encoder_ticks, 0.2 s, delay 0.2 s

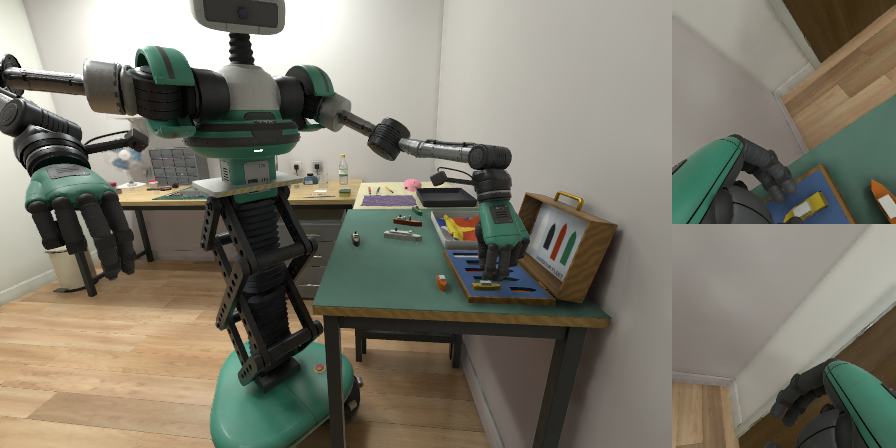R joints 68 109 -84 129 55 -24 38, 414 -396 200, 25 2 -97, 97 9 25, 21, tips 14 29 124, 24 65 125, 7 65 126, -10 40 66, -21 39 60. L joints 63 20 -53 47 60 -66 -30, 632 172 63, -13 22 -97, -68 69 25, 19, tips 15 -30 124, 23 -64 125, 7 -64 125, -10 -41 65, -22 -40 58. Torso joints 316. Base. Camera 845 -413 347, -72 63 -30, 67 74 -4
2827,3291,1097,3513,2674,1770,2478,21,14,29,124,24,65,125,7,65,126,-10,40,66,-21,39,60,2763,2270,1450,2587,2731,1295,1711,19,15,-30,124,23,-64,125,7,-64,125,-10,-41,65,-22,-40,58,316,0,0,2048

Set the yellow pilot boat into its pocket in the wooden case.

2827,3291,1097,3513,2674,1770,2478,21,14,29,124,24,65,125,7,65,125,-10,41,66,-21,40,60,2785,2291,1428,2617,2761,1275,1730,18,14,-30,124,23,-64,125,7,-64,125,-10,-40,66,-21,-39,59,315,0,0,2048
